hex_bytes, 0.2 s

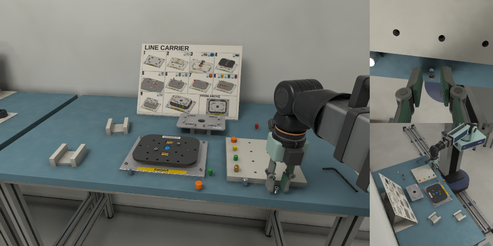R 226 401 445, 0 100 0, 100 0 3, 24. Base. Camera 1279, 0 46 89, 100 0 0

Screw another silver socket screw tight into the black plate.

800800800800800800FFF800800800
